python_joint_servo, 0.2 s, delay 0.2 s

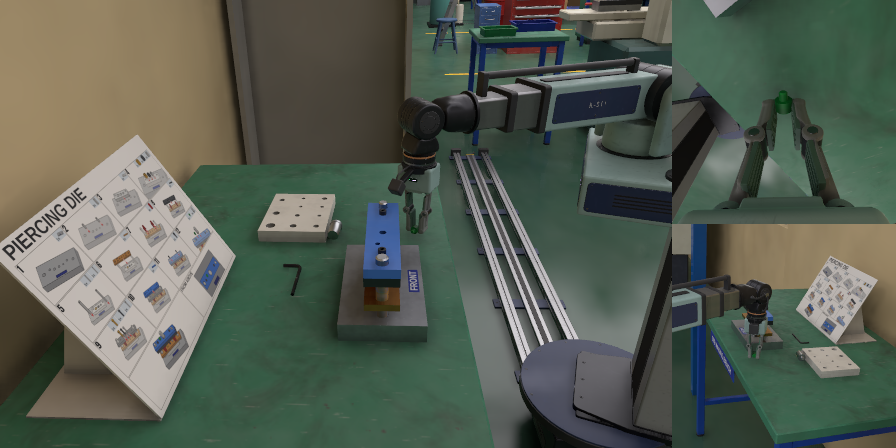R joints -44 92 50 50 0 -92 -38, 451 391 32, 0 0 -100, 99 -13 0, 14. Torso joints 614. Base. Camera 175 1352 556, 39 -80 -46, -91 -42 -4
arm.servo_j([-0.773, 1.600, 0.050, 0.050, -0.001, -1.599, -0.666])
arm.gripper.move(0.014)
torso.move(0.614)
base.move(0.000, 0.000, 0.000)

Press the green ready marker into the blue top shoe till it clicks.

arm.servo_j([-0.784, 1.775, 0.059, 0.059, -0.010, -1.783, -0.588])
arm.gripper.move(0.009)
